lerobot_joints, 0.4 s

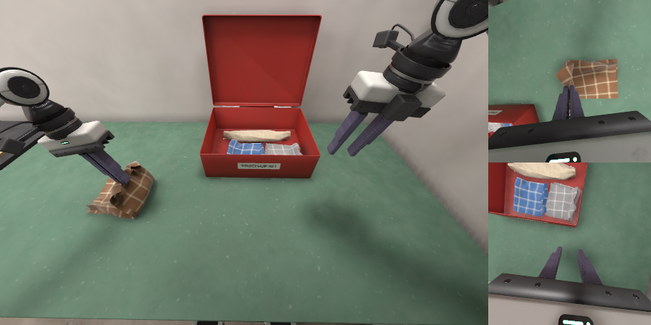R joints 111 55 -92 108 103 -91 -126, 457 -233 1012, 14 11 -98, 0 -99 -11, 40. L joints 114 67 -117 97 110 -79 24, 453 344 903, -1 -21 -98, 2 98 -21, 4. Torso joints 309. Base. Head 0 46. Camera 151 0 1280, 70 0 -72, 0 -100 0
{"right_j1.pos": 111.3, "right_j2.pos": 55.4, "right_j3.pos": -91.9, "right_j4.pos": 107.5, "right_j5.pos": 103.4, "right_j6.pos": -91.3, "right_j7.pos": -126.2, "right_grip.pos": 31, "left_j1.pos": 114.0, "left_j2.pos": 66.6, "left_j3.pos": -116.9, "left_j4.pos": 96.6, "left_j5.pos": 110.1, "left_j6.pos": -79.3, "left_j7.pos": 24.4, "left_grip.pos": 3, "t1.pos": 309.4, "forward.pos": 0.0, "left.pos": 0.0, "turn_left.pos": 0.0, "pan.pos": 0.1, "tilt.pos": 45.8}

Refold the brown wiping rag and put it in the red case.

{"right_j1.pos": 111.3, "right_j2.pos": 55.4, "right_j3.pos": -91.9, "right_j4.pos": 107.5, "right_j5.pos": 103.3, "right_j6.pos": -91.3, "right_j7.pos": -126.2, "right_grip.pos": 31, "left_j1.pos": 111.4, "left_j2.pos": 68.9, "left_j3.pos": -115.9, "left_j4.pos": 90.9, "left_j5.pos": 113.6, "left_j6.pos": -79.6, "left_j7.pos": 15.3, "left_grip.pos": 0, "t1.pos": 309.4, "forward.pos": -0.2, "left.pos": 0.0, "turn_left.pos": 0.0, "pan.pos": 0.1, "tilt.pos": 45.8}
